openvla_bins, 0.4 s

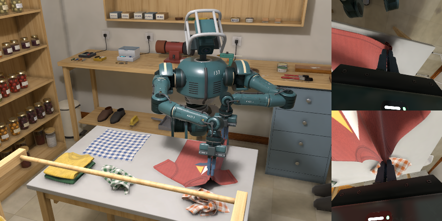R 191 265 1328, -10 100 0, 95 9 -30, 4. L 306 134 1617, 3 91 40, 95 10 -31, 4. Base. Camera 1661, -2 -91 -41

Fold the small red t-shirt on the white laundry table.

134 94 110 119 127 113 8 134 94 111 118 134 115 8 128 128 128
